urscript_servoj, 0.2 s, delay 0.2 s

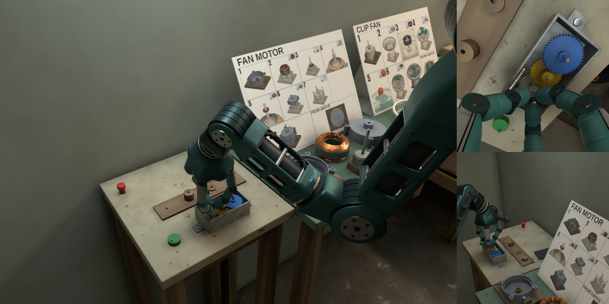R joints -29 10 117 -20 -92 -156, 435 153 58, 0 0 -100, -100 4 0, 8, tips 0 -13 152, 11 6 152, -10 6 152. Torso joints 704. Base. Camera -24 519 606, 61 -55 -57, -68 -74 -1
servoj([-0.5035, 0.1787, 2.0398, -0.3411, -1.5983, -2.7151])
rq_move(241)
set_thumb([0.000, -0.013, 0.152])
set_index([0.011, 0.006, 0.152])
set_middle([-0.010, 0.006, 0.152])
set_torso([0.704])
set_base([0.000, 0.000, 0.0000])

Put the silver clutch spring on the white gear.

servoj([-0.5037, 0.1608, 2.0129, -0.3412, -1.5541, -2.6991])
rq_move(255)
set_thumb([0.000, -0.011, 0.151])
set_index([0.008, 0.004, 0.150])
set_middle([-0.007, 0.003, 0.150])
set_base([0.000, 0.000, -0.0004])
